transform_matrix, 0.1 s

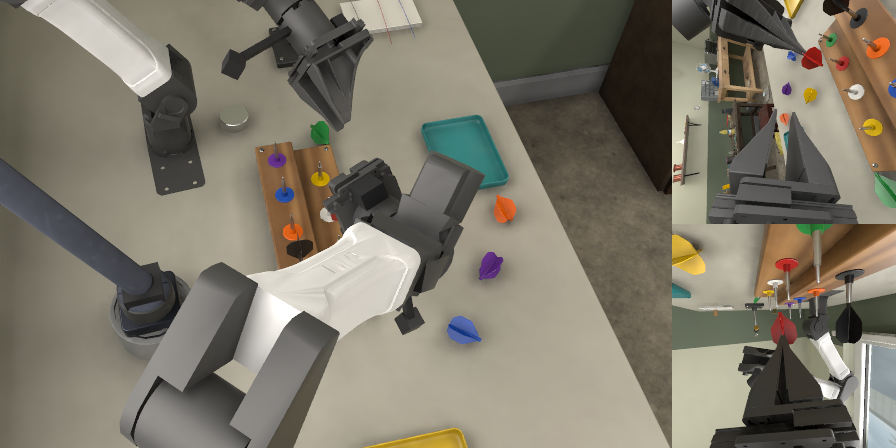R 253 20 102, -22 87 -43, -94 -30 -13, 0. L 270 132 155, 38 -81 -44, -30 33 -89, 18. Camera 100 -466 810, 15 56 -82, 96 -27 0
right matrix: 0.244 -0.945 -0.219 0.253 -0.382 -0.301 0.874 0.020 -0.891 -0.129 -0.434 0.102; gripper: 0.000
left matrix: -0.873 -0.304 0.383 0.270 -0.474 0.334 -0.815 0.132 0.119 -0.892 -0.436 0.155; gripper: 0.018

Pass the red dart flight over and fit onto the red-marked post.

right matrix: 0.223 -0.949 -0.221 0.251 -0.391 -0.295 0.872 0.019 -0.893 -0.108 -0.438 0.100
left matrix: -0.872 -0.306 0.382 0.270 -0.474 0.335 -0.815 0.132 0.121 -0.891 -0.437 0.155
